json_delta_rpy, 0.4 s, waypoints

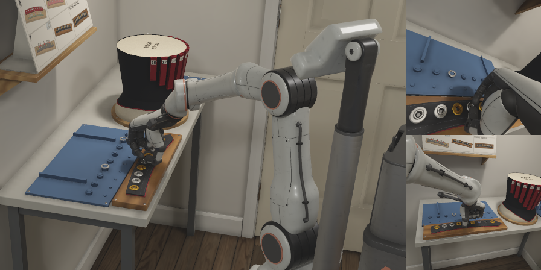R 606 -242 15, 1 0 -100, 96 -28 1, 0, tips 24 50 151, 26 79 153, 9 62 99, -14 57 89, -30 57 79. Base. Camera -259 1199 955, 38 -81 -45, -89 -45 6

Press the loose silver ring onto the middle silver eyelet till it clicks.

{"arm": {"position": {"x": -2.1, "y": 2.3, "z": 12.0}, "rotation": {"roll": 0.1, "pitch": 1.1, "yaw": 0.1}, "grip": 0.08, "thumb": {"thumb_x": 0.1, "thumb_y": -6.4, "thumb_z": 3.2}, "index": {"index_x": -2.0, "index_y": 10.1, "index_z": 3.1}, "middle": {"middle_x": 0.0, "middle_y": -1.0, "middle_z": 4.3}, "ring": {"ring_x": -0.4, "ring_y": -0.8, "ring_z": 4.0}, "little": {"little_x": 0.5, "little_y": -1.6, "little_z": 3.6}}, "base": {"forward": -0.2, "left": 0.6, "turn_left": 0.0}}
